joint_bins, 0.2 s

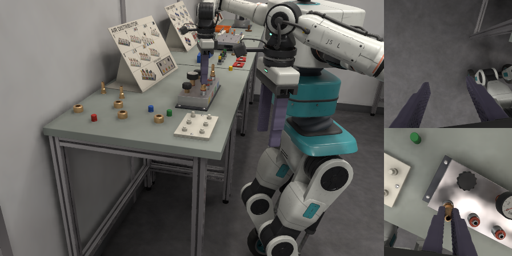R joints 105 55 -98 130 -81 88 77, 339 -202 965, 0 0 -100, -5 -100 0, 13. L joints 100 92 -78 126 103 -107 36, 300 400 1029, 0 0 -100, 0 -100 0, 68. Torso joints 364. Base. Camera 595 1098 1390, -15 -89 -43, -99 15 2

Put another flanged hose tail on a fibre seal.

127 128 127 128 127 127 128 13 128 128 128 128 128 128 128 135 128 128 128 128
